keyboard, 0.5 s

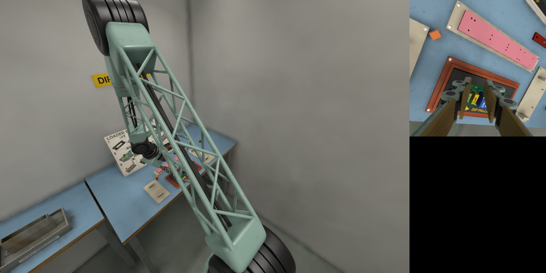R -221 728 689, 29 89 35, 34 -44 83, 28. Base. Camera 803, 0 56 83, 100 0 0

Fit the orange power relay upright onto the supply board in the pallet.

> a34 f4 s16 k3 q40 l15
